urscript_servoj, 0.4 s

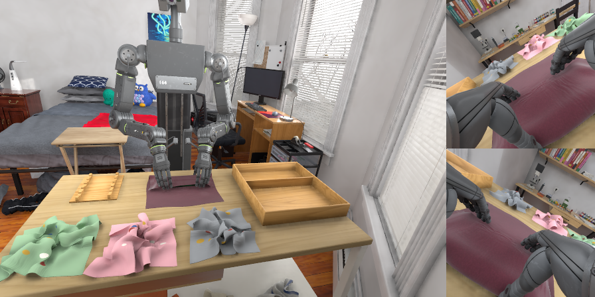R joints 1 14 -34 103 -3 -58 43, 445 -46 18, 3 24 -97, 100 0 3, 81, tips 13 -11 103, 17 89 104, 3 89 105, -10 90 102, -23 87 86. L joints 0 16 -31 104 0 -57 41, 445 66 18, 3 -24 -97, -100 0 -3, 81, tips 12 11 103, 17 -89 104, 3 -90 105, -10 -90 102, -24 -87 86. Torso joints 822. Base. Camera 1273 -71 499, -89 26 -37, 25 96 8
servoj([0.0197, 0.2392, -0.5925, 1.8025, -0.0453, -1.0071, 0.7589]) # right
rq_move(0) # right
set_thumb([0.013, -0.011, 0.103]) # right
set_index([0.017, 0.089, 0.104]) # right
set_middle([0.003, 0.089, 0.105]) # right
set_ring([-0.010, 0.090, 0.102]) # right
set_little([-0.023, 0.087, 0.086]) # right
servoj([-0.0025, 0.2738, -0.5493, 1.8227, 0.0051, -0.9883, 0.7235]) # left
rq_move(0) # left
set_thumb([0.012, 0.011, 0.103]) # left
set_index([0.017, -0.089, 0.104]) # left
set_middle([0.003, -0.090, 0.105]) # left
set_ring([-0.010, -0.090, 0.102]) # left
set_little([-0.024, -0.087, 0.086]) # left
set_torso([0.822])
set_base([0.000, 0.000, 0.0000])

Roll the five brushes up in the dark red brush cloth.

servoj([0.0204, 0.2398, -0.5919, 1.7973, -0.0449, -1.0015, 0.7586]) # right
set_thumb([0.013, -0.011, 0.104]) # right
set_index([0.017, 0.090, 0.104]) # right
set_middle([0.003, 0.089, 0.106]) # right
set_little([-0.024, 0.088, 0.086]) # right
servoj([-0.0019, 0.2726, -0.5495, 1.8151, 0.0039, -0.9821, 0.7238]) # left
set_index([0.017, -0.090, 0.104]) # left
set_ring([-0.011, -0.090, 0.102]) # left
set_little([-0.024, -0.088, 0.085]) # left
